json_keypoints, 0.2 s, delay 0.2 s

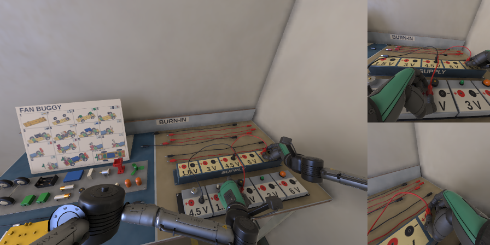R 551 -377 54, 50 43 -76, 71 -70 7, 0, tips 15 36 107, 19 57 109, 7 45 62, -10 43 55, -22 42 51. L 377 -215 38, 33 -60 -73, -90 -42 -7, 13, tips 18 -27 107, 17 -66 108, 6 -44 74, -10 -40 66, -21 -39 62. Base. Head 0 31. Camera 132 0 541, 80 0 -59, 0 -100 0
{"right": {"points": [491.8, -428.4, 145.2, 544.1, -370.1, 53.7, 558.5, -384.3, 55.2], "thumb": [15.1, 35.8, 106.8], "index": [18.8, 57.3, 109.3], "middle": [6.6, 44.8, 62.3], "ring": [-10.1, 43.3, 55.4], "little": [-22.5, 42.3, 50.9]}, "left": {"points": [337.3, -143.2, 125.3, 362.6, -221.7, 36.6, 392.3, -207.8, 38.8], "thumb": [17.6, -27.4, 106.7], "index": [17.3, -66.4, 107.6], "middle": [6.4, -43.8, 74.0], "ring": [-10.0, -40.0, 65.8], "little": [-21.3, -38.8, 62.2]}, "base": [0.0, 0.0, 0.000], "head": [0.001, 0.540]}

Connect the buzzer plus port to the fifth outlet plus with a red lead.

{"right": {"points": [492.2, -429.2, 144.5, 544.8, -371.1, 53.1, 559.0, -385.1, 54.5], "thumb": [21.1, 60.8, 87.8], "index": [24.5, 31.4, 86.9], "middle": [6.6, 44.8, 62.4], "ring": [-10.8, 43.8, 55.4], "little": [-22.1, 42.2, 51.1]}, "left": {"points": [346.8, -148.1, 155.7, 368.1, -220.9, 61.8, 390.6, -210.4, 62.1], "thumb": [17.6, -31.3, 106.7], "index": [18.1, -58.3, 107.6], "middle": [6.4, -43.6, 73.6], "ring": [-10.0, -40.1, 65.8], "little": [-21.1, -38.8, 60.7]}, "base": [0.1, 0.0, 0.000]}
